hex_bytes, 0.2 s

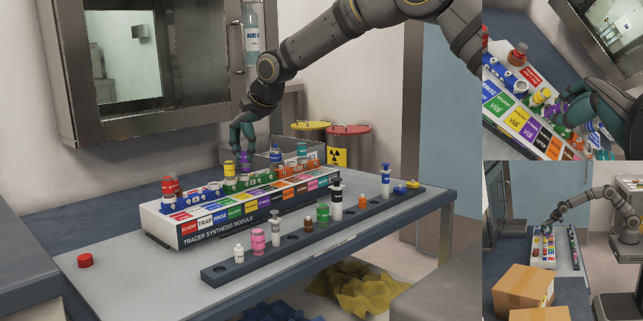R -8 217 901, 0 100 -1, -61 1 79, 17, tips 12 23 104, 19 51 105, 5 53 105. Base. Camera 1145, -2 25 97, 100 7 0

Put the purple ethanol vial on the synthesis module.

7FC84383F800800800FAA80781C7F88008008008017F27FB800800800
